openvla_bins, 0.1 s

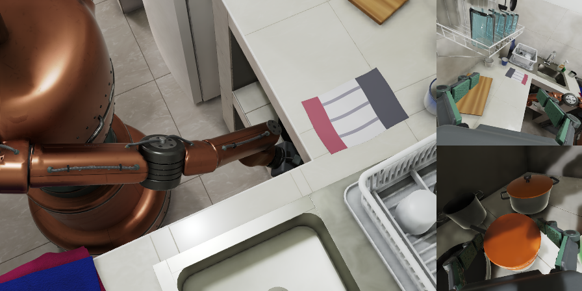R 319 89 1623, 86 29 42, -14 92 -36, 131. L 139 -587 1154, 57 81 15, -78 59 -23, 138. Camera 2113, -5 -37 -93

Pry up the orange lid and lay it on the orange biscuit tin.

128 128 130 128 128 128 214 128 128 128 128 128 128 255
